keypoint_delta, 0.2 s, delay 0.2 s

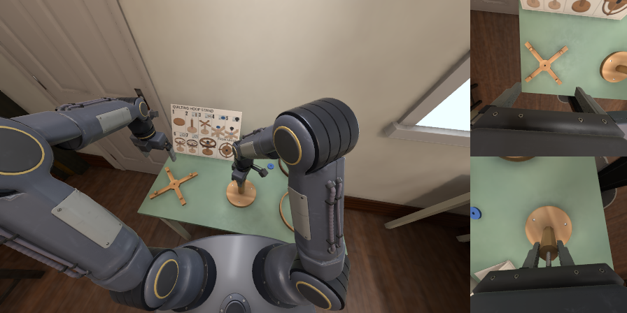R 32 630 354, 0 100 0, -48 0 -88, 34. L -306 501 396, 0 100 0, 98 0 -18, 110. Base. Camera 763, 0 79 62, 100 0 0

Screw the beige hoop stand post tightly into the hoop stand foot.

R499501500522499497479499503 L500500500 B500500500
